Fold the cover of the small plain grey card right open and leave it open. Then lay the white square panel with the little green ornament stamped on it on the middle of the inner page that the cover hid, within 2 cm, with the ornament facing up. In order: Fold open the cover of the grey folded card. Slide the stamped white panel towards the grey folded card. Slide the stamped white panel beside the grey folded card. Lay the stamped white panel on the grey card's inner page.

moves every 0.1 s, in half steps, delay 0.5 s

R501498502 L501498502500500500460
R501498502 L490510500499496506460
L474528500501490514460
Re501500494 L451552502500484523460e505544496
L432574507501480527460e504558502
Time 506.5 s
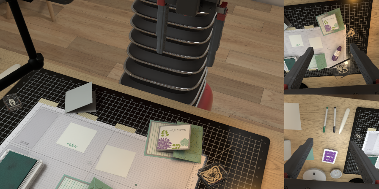C543 R394603449500600500593500463080e410539495 L522607388500600500593500463080e548541430

L421586515500480530463
L414592526500480533500
L424578529499482528500
L443556524499486521500
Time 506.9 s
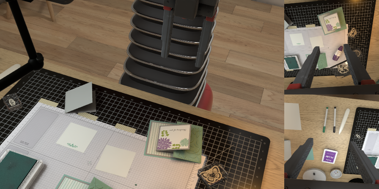C543 R394603449500600500593500463080e410539495 L520609387497600500594503465045e548543430

L463534521500490513500
L477522516500494510500
L484518515500496507500
L485518514500496507500
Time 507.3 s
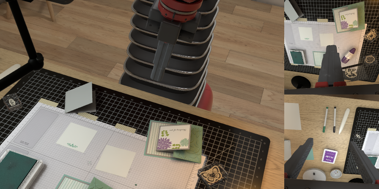C543 R394603448500600500593500463080e410539495 L509622389482598500595518475000e548552431

L484516515500496507500
L481514515499498508500
L474510512498500507500e481548515
L480514513498498507500e468576524
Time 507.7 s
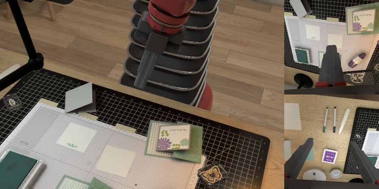C543 R394603449500600500593500463080e410539495 L502628392474597499595525481000e548559434

L479520516499494508500e444604536
L483528521502490509500e434604548
L481534527503488510500e426594555
L480540533503488510500e430578557
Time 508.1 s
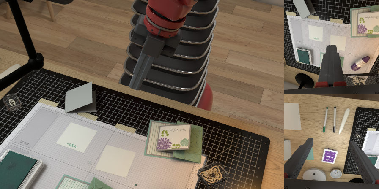C543 R394603448500600500593500463080e410539495 L500631394471596498594528482000e549562435

L475542537503488513500e432570555
L464550548501488517500e423572570
L454560561501484522500e412586586
L447574579501482524500
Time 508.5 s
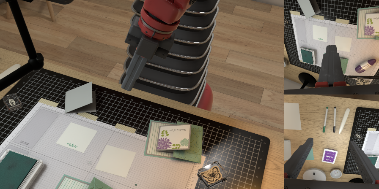C543 R394603448500600500593500463080e410539495 L496633395466594497593533484000e543574440

L447582589502480526500
Re499500496 L452586592501480527500e448604616
L459588595502478529500e468604618
Re500492497 L472582585501478527500e487602611
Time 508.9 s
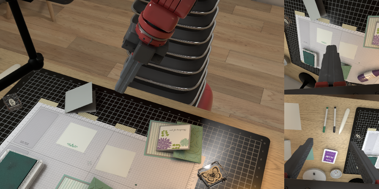C543 R394603448500600500593500463080e410539495 L491640401459591496591540490000e532586449

L484570571501480527500e502582597
L494548548500484523500
hold
hold
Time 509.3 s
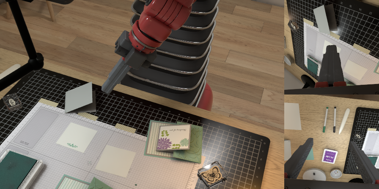C543 R394603449500600500593500463080e410539495 L483652413447584492585553500000e520599466

hold
L501500502
hold
hold
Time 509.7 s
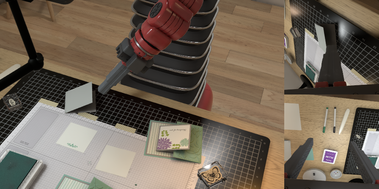C543 R394603449500600500593500463080e410539495 L480663424437576486576564508000e518613481

hold
hold
L504496502
hold
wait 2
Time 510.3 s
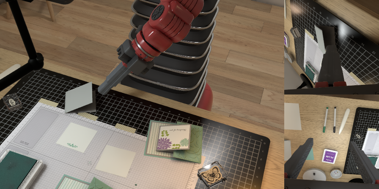C543 R394603449500600500593500463080e410539495 L480664424436575485575566509000e519614484

hold
L487510500
L474522495
L465530494
L466528496
L475522497
L483518498
L487508500
L487498500500500500513
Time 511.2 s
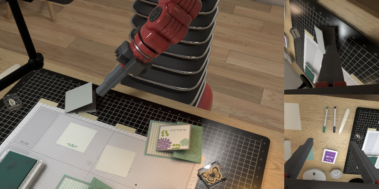C543 R394603449500600500593500463080e410539495 L478666424436575486575566509000e518615484

L486488498
L484484499500500500527
L483484498500500497500
L484486499500500493528
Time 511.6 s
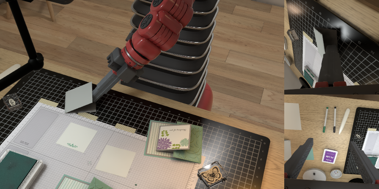C543 R394603449500600500593500463080e410539495 L473670423436575486575566509000e518616483

L486492498502500483500
L487498500504500472517
L482500499505500464500
L484508499506500452513
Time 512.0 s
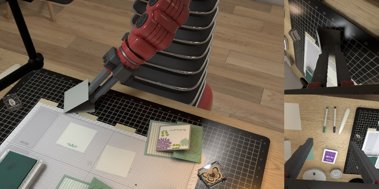C543 R394603449500600500593500463080e410539495 L471668423436575486575566509019e517616483

L482510499505500448500
L484516499506500445511
L484516499506500445500
L489520499506500445508
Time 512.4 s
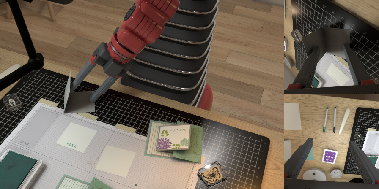C543 R394603449500600500593500463080e410539495 L467666423442580486580559509053e514613482

L492522499506500445500
L499524498505498448500e460448412
L504518499503498462500e470456432
Le479476460
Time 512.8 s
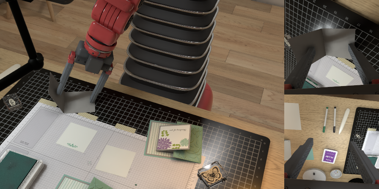C543 R394603449500600500593500463080e410539495 L464667422465593489593536511073e507608477

L507504500501498492500
L506500501
hold
hold
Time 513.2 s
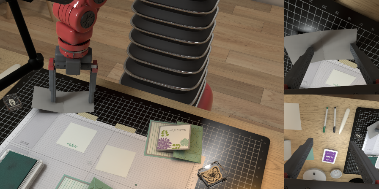C543 R394603449500600500593500463080e410539495 L462671422493599492599507511080e501600465

hold
L500492503499500511500
L502480499496500521500
L503460478490502523500
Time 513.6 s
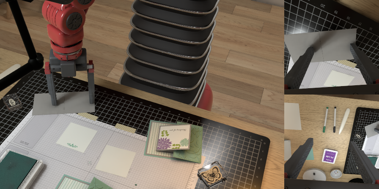C543 R394603449500600500593500463080e410539495 L462672422501600493599500512080e498597461

L505444448482502516460
L506444410477504510460
L506458380474504505460
L504480358472506504460
L506500357472506504460
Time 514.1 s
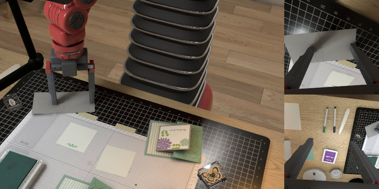C543 R394604449500600500593500463080e410539495 L462671422497600493599504512080e499598463

L508514373472504504460
L507524401474504505473
L505520441
L504512469488502504500
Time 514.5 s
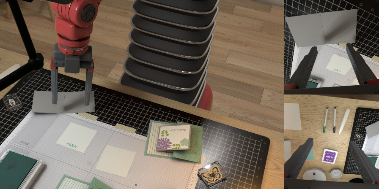C543 R394603449500600500593500463080e410539495 L462664412489598483599512509056e501597462

hold
hold
hold
hold
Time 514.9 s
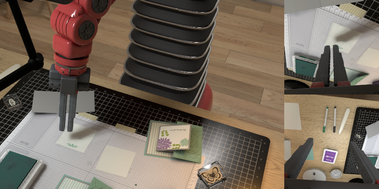C543 R394603448500600500593500463080e410539495 L463665391488595470599514505000e505593449

L501512502498500501500
L501526502
L501530502
L502522503
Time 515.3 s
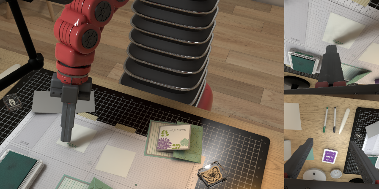C543 R394603449500600500593500463080e410539495 L463667388487593466599515503000e505594448

L510512510500502500500
L521504517e515524519
L543504530e525546546
L565504541500500500500e526562573
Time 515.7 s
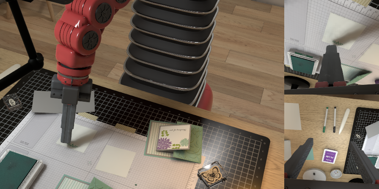C543 R394603449500600500593500463080e410539495 L463668387486593465599516503000e505595448

L587504554
L598504561
L591504559
L572504553
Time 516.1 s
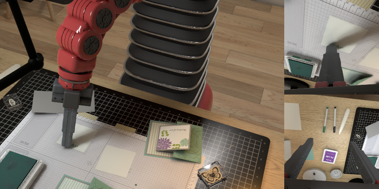C543 R394603449500600500593500463080e410539495 L464671388486592465599516503000e506597449

L551504549
L537504548
L526504538
hold
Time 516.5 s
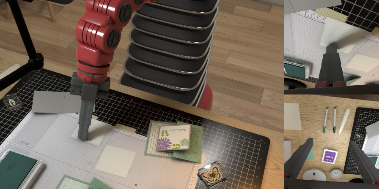C543 R394603449500600500593500463080e410539495 L473671394484592464598517501000e509607462

hold
hold
hold
hold
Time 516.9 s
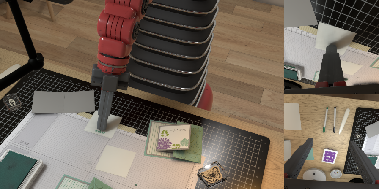C543 R394603449500600500593500463080e410539495 L482671401485592464599517502000e509611473

L504494505
L502486503
L493482498
L481484489
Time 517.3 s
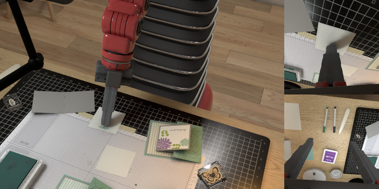C543 R394603449500600500593500463080e410539495 L484671404485592464599517502000e508612476

L481498489
L487510493
L494516499
L500514503
